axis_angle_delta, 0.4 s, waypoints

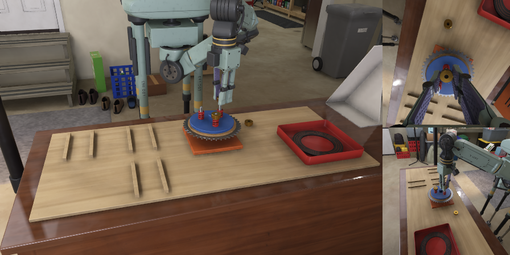R 727 35 145, 0 0 -100, 93 36 0, 25. Base. Camera 1520 -257 520, -84 21 -50, 24 97 1

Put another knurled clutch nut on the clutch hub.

position: 0.0 -0.1 -0.4; rotation: -0.01 0.00 1.00 5.0; gripper: 1.6
base: 0.0 0.0 0.0
